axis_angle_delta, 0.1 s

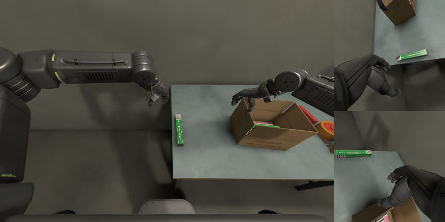R 508 -341 221, -13 -2 -99, 83 54 -13, 56, tips 13 5 104, 18 73 105, 3 73 105, -11 74 102, -23 74 92. L 491 39 266, 1 32 -95, -59 77 25, 56, tips 12 -5 105, 17 -73 106, 4 -74 105, -11 -74 102, -23 -75 91. Base. Head 0 50. Camera 131 -2 646, 64 0 -77, 0 -100 0

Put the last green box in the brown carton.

right position: 0.1 6.4 -1.7; rotation: 0.12 -0.11 0.99 12.9; gripper: 5.6; thumb: 0.0 0.1 0.0; index: 0.0 0.0 0.0; middle: 0.0 0.0 -0.1; ring: 0.0 0.0 0.0; little: 0.0 0.2 0.0
left position: 0.0 0.0 0.0; thumb: 0.0 0.0 0.0; index: 0.0 0.0 0.0; middle: 0.0 0.0 0.0; ring: 0.0 0.0 0.0; little: 0.0 0.0 0.0
